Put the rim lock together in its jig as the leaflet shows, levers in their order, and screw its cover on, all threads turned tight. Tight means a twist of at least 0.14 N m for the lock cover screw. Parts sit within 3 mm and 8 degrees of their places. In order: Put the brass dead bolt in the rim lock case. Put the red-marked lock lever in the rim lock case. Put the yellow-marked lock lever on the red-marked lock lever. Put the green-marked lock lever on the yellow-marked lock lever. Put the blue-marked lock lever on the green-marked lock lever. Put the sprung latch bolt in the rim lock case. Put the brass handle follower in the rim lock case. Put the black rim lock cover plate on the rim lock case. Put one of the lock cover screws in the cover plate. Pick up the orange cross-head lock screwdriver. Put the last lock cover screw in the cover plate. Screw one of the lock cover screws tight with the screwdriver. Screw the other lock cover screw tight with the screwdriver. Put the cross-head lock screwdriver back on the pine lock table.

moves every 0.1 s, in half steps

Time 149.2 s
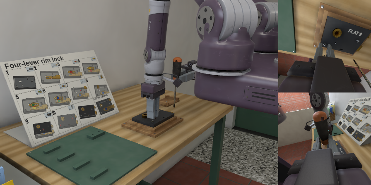C517 R537558501426511433433496574028e578484545 L515589480500600500551500586018e522465461

L500456498500424500540
L500436498500410500539
L501418496500406500500
R494498491 L501406496500404500500
R480498478 L500400498500404500500
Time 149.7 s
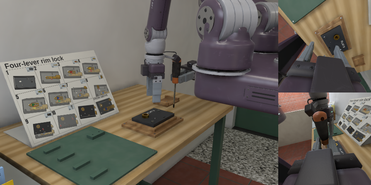C517 R536558500426511433433496574028e577484545 L515569480499600501470499595070e525451453

R461498460 L498408498498404500500
R442498444 L498424498498404498500
R430500432 L498444498500414498500
R426500429 L498462498500432500500
R435500437 L500478498500456500500
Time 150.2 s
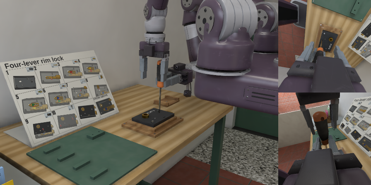C517 R519558484426511433432496574028e557484533 L515553480500600500413500550070e529439443

R451498450 L502490498500480500500
R468498467
R487498483
L500500500500500500500
hold
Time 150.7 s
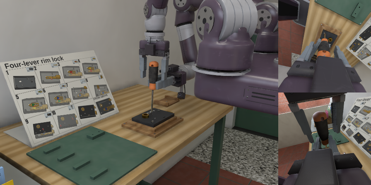C517 R513558479426511434433496574028e548485525 L515553480500600500411500545070e529439442

L502498498
hold
R500498498
hold
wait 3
L501498496500500502484
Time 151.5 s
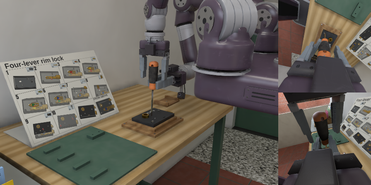C517 R513558479426511433433496574028e548484525 L515552480500600500411500545070e530439442

L499498494502500502472
hold
L501498496
L501498496500500502500
L501500496500500502460
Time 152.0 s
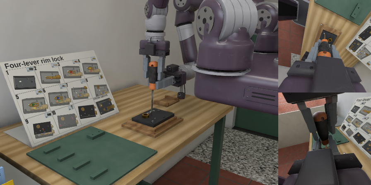C517 R513558479426511433433496574028e548484525 L515552479499600501411498545042e530438442

L502500498500500500460
L502500498500500500490
L500498498500500500490
L500498498500500500490
hold
hold
L502500498
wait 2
R500498498502500500522
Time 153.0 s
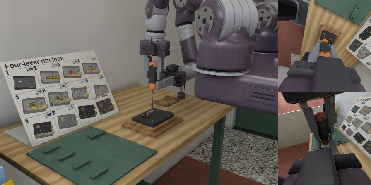C517 R513558479426511434433496574028e548485525 L515552480498600501411498545034e530438442

hold
hold
hold
R507498503
R518498514
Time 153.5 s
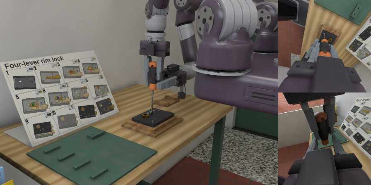C517 R514558480426511434433495574050e549484525 L515553479499600501411498545034e530438442

R536498527
R555498541
R572498548
R585498547 L500498500500496500500
R584496539498498500500 L497498506500492500500
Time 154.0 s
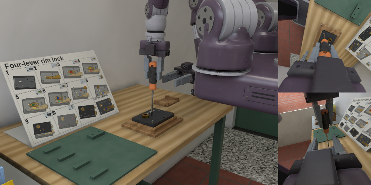C517 R531558491426511434433495574050e566484539 L515553480499600501410499543034e530438442

R576496529 L494500511498488498500
R559498520 L491500513498490498500
R541500510 L493500507500492500500
R522500502 L496500501500494500500
R509498498
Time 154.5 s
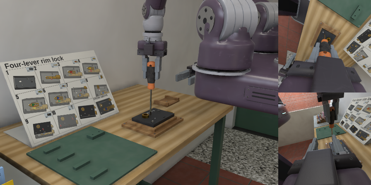C517 R543558496426511433433496574050e582484546 L513553483500600499407500536034e528440444

hold
R500498498
hold
hold
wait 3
L510504490
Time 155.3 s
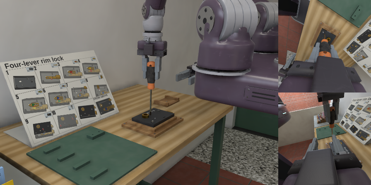C517 R543558496426511433432496574050e582484546 L513553482500600499407500536034e528440444

L517508485
L513510486
L505510493
L501510496
L500508498
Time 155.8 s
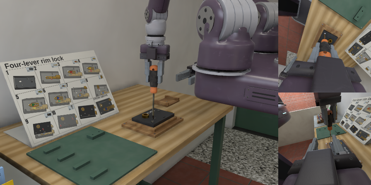C517 R543558496426511433433496574050e582484546 L515556481500600499407500536034e529441445

L500504498
L500502498
hold
L501500496
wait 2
L501498496502504500500
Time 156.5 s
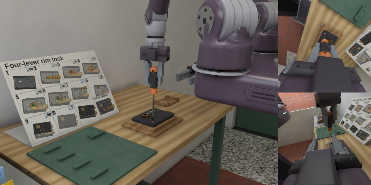C517 R543558496426511433433496574050e582484546 L515557481500600499407500536034e529442446

L501500496502528500500
L500502498500556500500
L503502496500584500500
L503502496500602500500
L499502496500612498500
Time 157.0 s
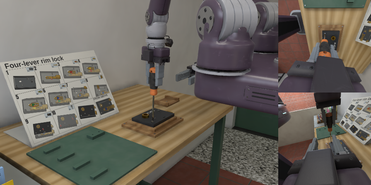C517 R543558496426511433432496574050e582484546 L516558481499600500442500582034e529442446

L498502500498614498500
L501502496500614500500
L502502498500612500500
L501504496500612498500
L501504496500614498500
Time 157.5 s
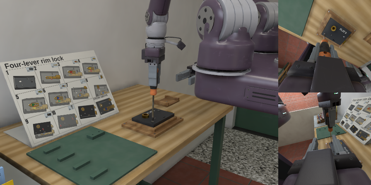C517 R543558496426511433432496574050e582484546 L516558481500600499542501591033e529442446

L499504496500614498500
L501502494500614500500
L501502494500612500500
L501502494500614500500
L499502496498614500500
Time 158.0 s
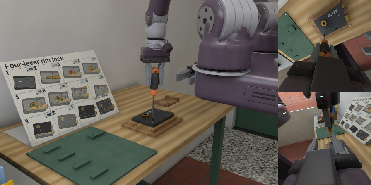C517 R543558496426511433432496574050e582484546 L516558480500600500600500509033e529442446

L498504498498614500500
L497504495500614500500
L498504498500614500500
L498504498500614500500
L497502495502612500500
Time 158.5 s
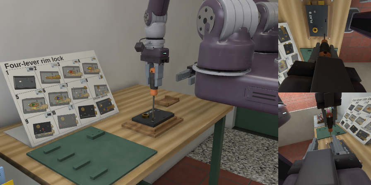C517 R543558496426511433433496574050e582484546 L515559481501600499558499418033e528443446

L498502498502612500500
L502504498502610502500
L500504498502598500500
L500502498502578500500
L498502498502546500500
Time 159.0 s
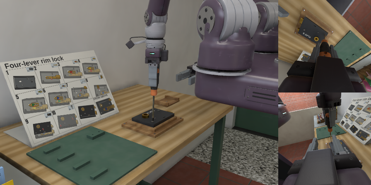C517 R543558496426511433432496574050e582484546 L515559481500600499471499404033e528443446

hold
L501502496
hold
hold
L500494498500492500500
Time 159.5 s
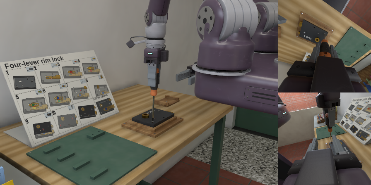C517 R543558496426511433432496574050e582484546 L515559480500600500464500407033e529443446

L500488498500478500500
L500488498500442500500
L500494498500408500500
L499496496500390500500
L499498496500386500500
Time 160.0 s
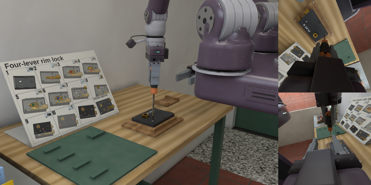C517 R543558496426511433433496574050e582484546 L515557481500600500523500403033e529442445

L503498496500386502500
L502498498500386502500
L501498494502386500500
L501498494502384500500
L501498496500384500500
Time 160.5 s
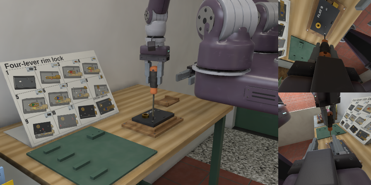C517 R543558496426511433432496574050e582484546 L515557480500600500596500473033e529442444

L502498498500386500500
L500498500500386500500
L500498500500386500500
L500498498500384500500
L504498499500384502500
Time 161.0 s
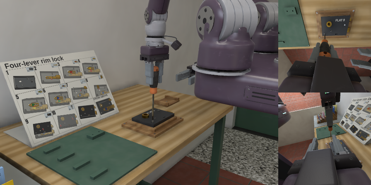C517 R543558496426511433433496574050e582484546 L515557481500600500571500571033e529442445

L502498498500386502500
L501498494502386500500
L499498496502384500500
L498498498500384500500
L500500498500386500500
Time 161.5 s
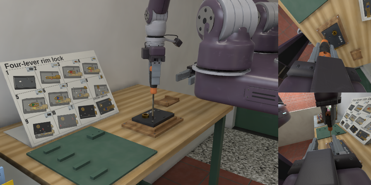C517 R543558496426511433432496574050e582484546 L515557481500600500473500596032e529442445

L502498500500386502500
L500498498500386502500
L501500496502396502500
L499506496502434500500
L500512498500484500500
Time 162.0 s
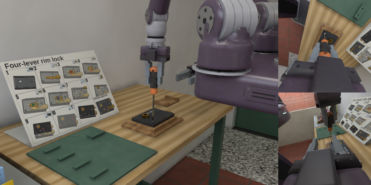C517 R543558496426511433433496574050e582484546 L515558481500600500407500538032e529442445

L500510498500542500500
L502502500500588500500
L499502496502612498500
L499502494502618498500
L500502498500618500500
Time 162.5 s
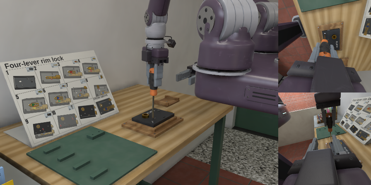C517 R543558496426511433433496574050e582484546 L516559480501600500456500590032e529443445

L500502498500620500500
L501502496502620500500
L499502496502618498500
L500502498500618500500
L500502500500620500500
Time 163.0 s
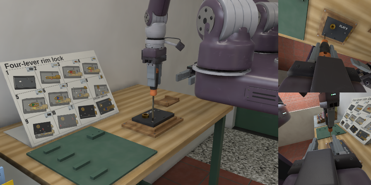C517 R543558496426511433432496574050e582484546 L515559480500600499558501581032e529443445

L503502496502620500500
L501502496502620498500
L501502496500618498500
L499502496500618498500
L498502498500620498500
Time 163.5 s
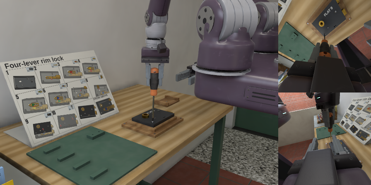C517 R543558496426511433433496574050e582484546 L515559480500600500599500487032e529443445

L500502498500620500500
L500502498500620500500
L499502496502620500500
L499502496502618500500
L499502496502618500500
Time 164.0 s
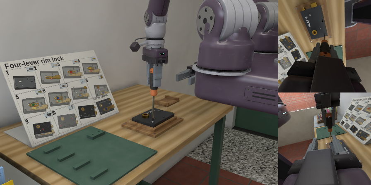C517 R543558496426511433433496574050e582484546 L515559480500600500536500407032e529443445

L498502500500618500500
L498502500500610500500
Re500500498 L500502498502570500500e498498508
hold
L501502496502506500500
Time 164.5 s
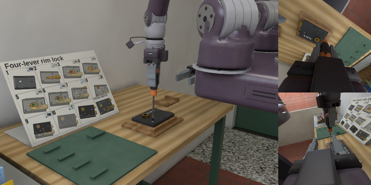C517 R543558496426511433432496574050e582484546 L515559481500600500465500406032e528443446

hold
hold
L500494498500494500500
L500488498500478500500
L502486498500444502500
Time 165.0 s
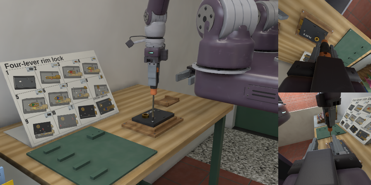C517 R543558496426511433432496574050e583484546 L515558481500600500476500403032e528442445

L502492498500410502500
L501496494502392500500
L499498494502386500500
L499498496500384500500
L501500496500384500500
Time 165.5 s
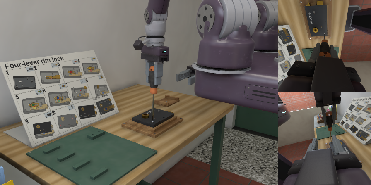C517 R543558496426511433432496574050e583484546 L515557480500600500561500421032e529442445

L501500496500386500500
L503498496500386500500
L502498498500386500500
L500498498500384500500
L500498498500384500500
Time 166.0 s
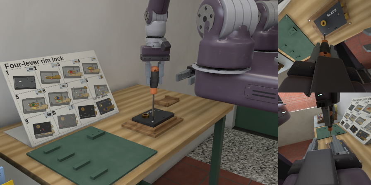C517 R543558496426511433432496574050e583484546 L515557480500600500597500525032e529442445

L500498498500386500500
L504498499500386502500
L504498499500386502500
L500498498500384500500
L499498496502384500500
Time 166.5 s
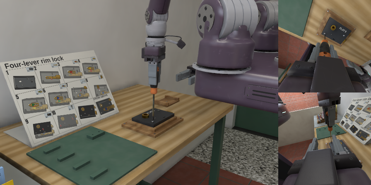C517 R543558496426511433433496574050e583484546 L516557481500600499525500597032e529442445

L499498496502384500500
L498498500500386500500
L498498500500386500500
L502498498500386502500
L502498498500386502500
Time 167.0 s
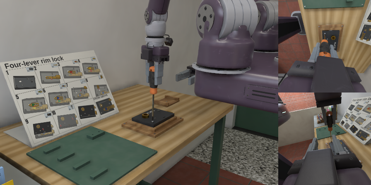C517 R543558496426511433432496574050e583484546 L515557481500600499428500570032e529442445

L503498496502394502500
L499506496502434500500
L498512498500484500500
L500510498500542500500
L503504496502588500500
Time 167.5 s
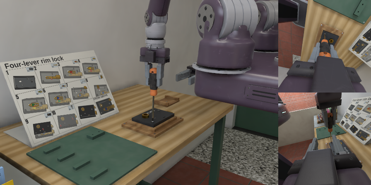C517 R543558496426511433432496574050e583484546 L515559481500600499417500556032e529443446

L501502496502612498500
L500502498500618498500
L502502498500618500500
L501502496502620500500
L499502496502620498500
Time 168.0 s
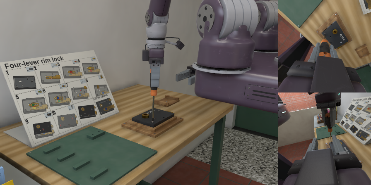C517 R543558496426511433432496574050e582484546 L516559480500600500509500600032e529443446

L498502498500618498500
L500502500500618500500
L500502498502620500500
L498502498502620498500
L498502498502618498500
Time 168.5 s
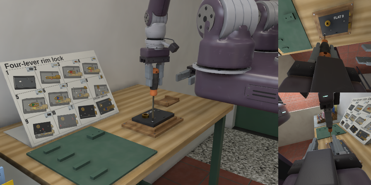C517 R543558496426511433432496574050e582484546 L515559480501600499592500540032e529443446

L503502496502618500500
L502502498502620500500
L499502496502620498500
L498502498500618498500
L500502498500618500500
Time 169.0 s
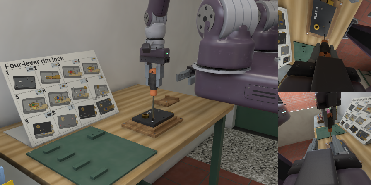C517 R543558496426511433433496574050e583484546 L515559480500600499579499438032e528443445

L500502500500618500500
L501502496502620500500
L498502498502620498500
L498502498502618498500
L500502498502608500500
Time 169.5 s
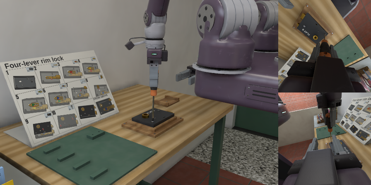C517 R543558496426511433433496574050e583484546 L515559480501600499484500401032e528443445

L500502498502568500500
L500502498502528500500
hold
hold
L500494498502492500500
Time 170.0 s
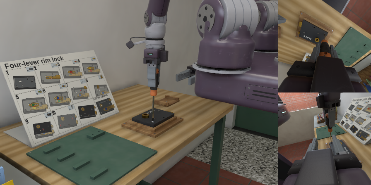C517 R543558496426511433432496574050e583484546 L515559480500600500464500407032e528443445

L501486496502478500500
L502486500500444502500
L502494498500410502500
L501498496500392500500
L499498496500386500500
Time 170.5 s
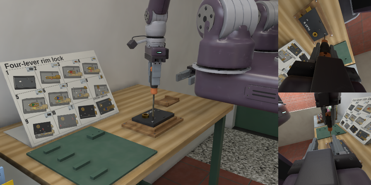C517 R543558496426511433433496574050e583484546 L515557481500600500533500406032e529442444

L499498496500386500500
L501498496500386500500
L501498496500384500500
L505498497500384502500
L505498497500386502500
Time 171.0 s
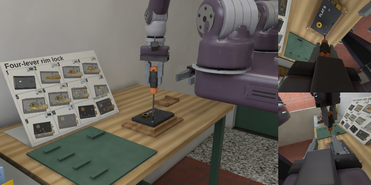C517 R543558496426511433432496574050e583484546 L516557480500600500599500483032e529442444

L500498498500386500500
L501498496502384500500
L501500494502384500500
L500500498500386500500
L500498500500386500500
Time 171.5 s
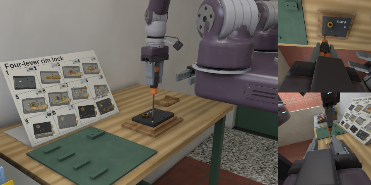C517 R543558496426511433432496574050e583484546 L515557481500600500563500578032e529442444

L500498498500386500500
L500498498500386500500
L502498498500384502500
L500498500500384502500
L502498498502386502500
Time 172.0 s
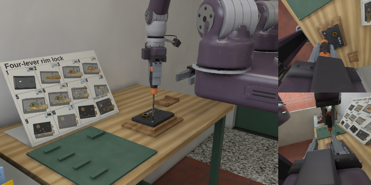C517 R543558496426511433432496574050e583484546 L516557481500600499463501593032e529443445

L499498496502386500500
L499498496502386500500
L498498498500394500500
L502506498500434502500
L498512498500484500500
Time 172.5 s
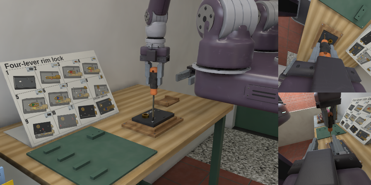C517 R543558496426511433432496574050e583484546 L516558481500600500407500537032e529443445

L500510498500542500500
L503504496502588500500
L503502496502612500500
L500502498500618498500
L498502498500620498500
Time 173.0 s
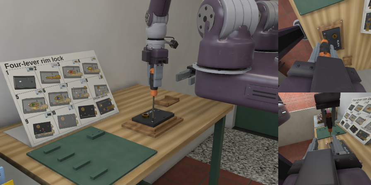C517 R543558496426511433432496574050e582484546 L516559481500600499466501594032e529444445

L498502498500620498500
L501502496502618500500
L501502496502618500500
L501502496502620500500
L498502500500620498500
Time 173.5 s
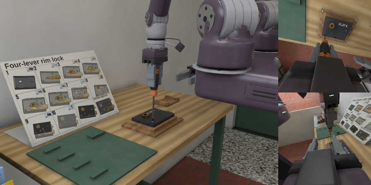C517 R543558496426511433432496574050e583484546 L516559480500600500567501574032e529444445

L498502500500618498500
L498502498502618498500
L502502498502620500500
L502502498502620500500
L498502498502620498500
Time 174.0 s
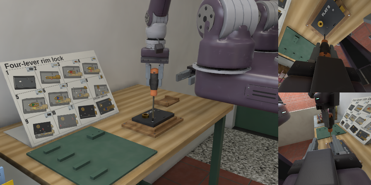C517 R543558496426511433433496574050e583484546 L515559480499600499599500487032e529444445

L501502496502618498500
L501502496502618500500
L500502500500620500500
L500502500500620500500
L498502500500618498500
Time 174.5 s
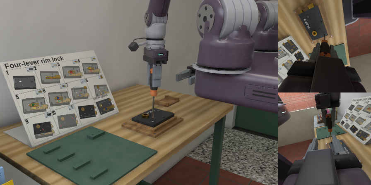C517 R543558496426511433433496574050e583484546 L515559480500600499525499403032e529444445

L498502498502618498500
L502502498502608500500
L500502498502570500500
hold
hold
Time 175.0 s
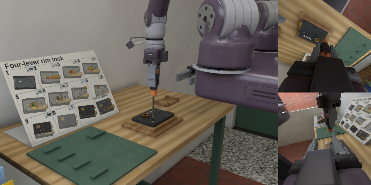C517 R543558496426511433433496574050e583484546 L515559481500600499464499407032e528444445

L500502498
L500500498502500500490
L500494498502494500500
L500486498502480500500
L503486496502444502500
L503494496500410502500
